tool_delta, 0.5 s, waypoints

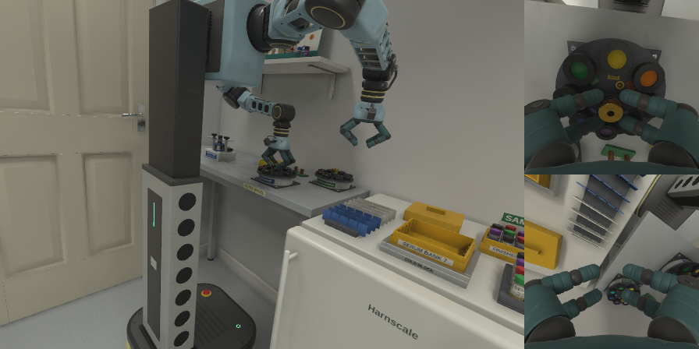R 302 82 761, 5 98 17, -96 0 27, 24, tips 18 -20 109, 19 20 109, -19 20 109, -19 -20 109. L 83 230 999, 0 100 0, -75 0 66, 17, tips 19 17 109, 19 -17 109, -19 -16 109, -19 17 109. Base. Camera 1130, 3 25 97, 99 -11 0

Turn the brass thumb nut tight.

R500500500500500500500t500500500i500499500m500499500r500500500 L500500501501500356499t500500500i500500500m500500500r500500500 B500500500
